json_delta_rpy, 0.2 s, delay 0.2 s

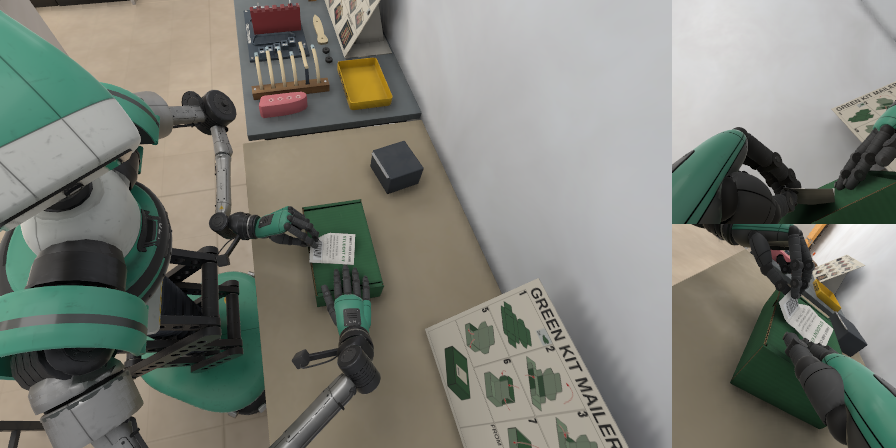R 467 -169 844, 4 20 -98, 15 97 20, 29, tips 55 104 74, 27 143 98, 4 154 101, -18 145 98, -40 123 85. L 426 -2 911, 81 -36 -47, -50 2 -87, 0, tips 15 -42 123, 24 -50 125, 6 -52 124, -10 -41 62, -21 -40 55. Base. Camera 392 -381 1645, 12 49 -86, 98 -20 2

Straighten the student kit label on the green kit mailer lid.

{"right": {"grip": 0.15, "ring": {"ring_x": 0.0, "ring_y": -1.4, "ring_z": 0.6}}, "left": {"position": {"x": 1.0, "y": 0.2, "z": -0.1}, "ring": {"ring_x": 0.1, "ring_y": -0.9, "ring_z": -1.7}, "little": {"little_x": -0.1, "little_y": -0.9, "little_z": -0.5}}}
